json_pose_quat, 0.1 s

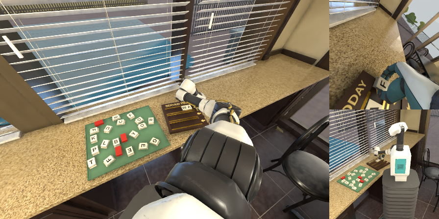R 211 -754 40, 1 -3 -100, -67 -74 2, 29, tips 14 25 124, 23 69 125, 6 69 125, -10 43 56, -22 42 51. Base. Head -56 46. Camera 35 -74 676, 39 -57 -72, -83 -56 0
{"arm": {"position": [0.211, -0.754, 0.040], "rotation": [0.012, 0.933, -0.360, 0.010], "gripper": 0.029, "thumb": [0.014, 0.025, 0.124], "index": [0.023, 0.069, 0.125], "middle": [0.006, 0.069, 0.125], "ring": [-0.010, 0.043, 0.056], "little": [-0.022, 0.042, 0.051]}, "base": [0.000, 0.000, 0.000], "head": [-0.978, 0.800]}

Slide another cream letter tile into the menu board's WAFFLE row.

{"arm": {"position": [0.211, -0.754, 0.035], "gripper": 0.014, "thumb": [0.015, 0.041, 0.120], "index": [0.023, 0.062, 0.123], "middle": [0.006, 0.062, 0.123], "little": [-0.022, 0.042, 0.050]}, "head": [-0.975, 0.800]}
